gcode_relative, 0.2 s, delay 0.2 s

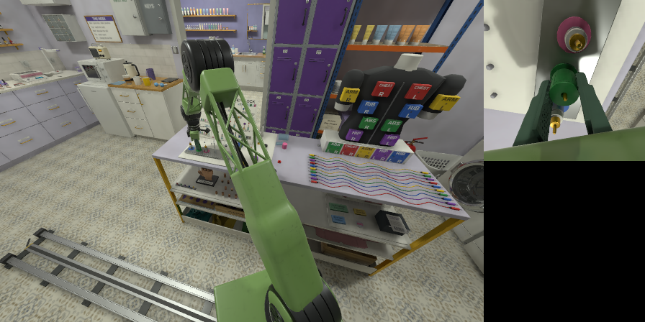R 920 212 892, 0 0 -100, -100 8 0, 32. Base. Head -16 40. Camera 22 172 1495, 74 -21 -64, -27 -96 0

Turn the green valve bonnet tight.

G91 G1 X0.3 Y0.0 Z-0.1 A0.0 B0.0 C-0.3 S25.2
